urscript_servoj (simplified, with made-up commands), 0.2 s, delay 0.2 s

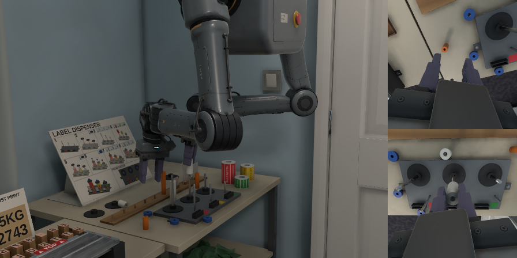R joints -15 15 -35 115 14 -85 14, 312 -107 939, 17 3 -98, 17 -99 0, 22. L joints -18 14 -25 117 -8 -87 6, 305 133 939, 14 0 -99, -50 -86 -7, 40. Torso joints 632. Base. Camera -547 1247 1347, 52 -84 -18, -85 -52 -2
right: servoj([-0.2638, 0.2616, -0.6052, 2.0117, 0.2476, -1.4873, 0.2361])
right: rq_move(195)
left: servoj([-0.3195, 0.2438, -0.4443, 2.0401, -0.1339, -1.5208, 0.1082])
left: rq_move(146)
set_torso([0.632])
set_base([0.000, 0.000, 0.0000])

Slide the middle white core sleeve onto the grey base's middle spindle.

right: servoj([-0.2699, 0.2524, -0.5956, 1.9860, 0.2428, -1.4604, 0.2282])
right: rq_move(251)
left: rq_move(145)
